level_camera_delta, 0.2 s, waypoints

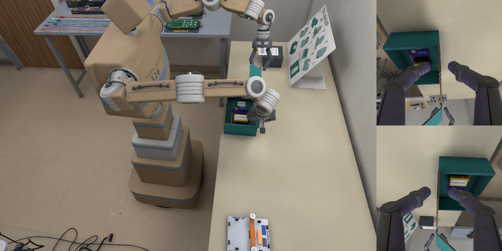R 229 835 682, 9 91 41, -98 2 18, 26, tips 0 -21 146, 0 21 147. L 288 835 1016, -5 90 -42, 99 -2 -16, 26, tips 0 22 146, 0 -21 147. Base. Camera 1822, -7 78 63, 100 9 0

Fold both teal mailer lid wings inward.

R501505503500500500479t500512500i500489500 L500505498501501499477t500488500i500513500 B500500500
